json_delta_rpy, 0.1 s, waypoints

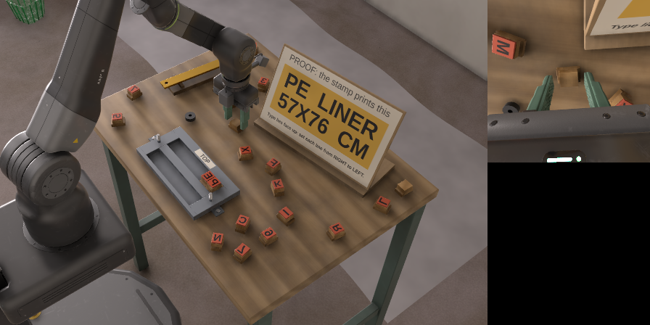R 556 25 32, -1 0 -100, 19 -98 0, 44. Base. Camera -72 -870 1114, 39 53 -75, 81 -59 0

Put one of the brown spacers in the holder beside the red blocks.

{"arm": {"position": {"x": 0.4, "y": 0.2, "z": -6.7}, "rotation": {"roll": 0.4, "pitch": -0.3, "yaw": 0.4}}, "base": {"forward": 0.1, "left": 0.2, "turn_left": 0.0}}
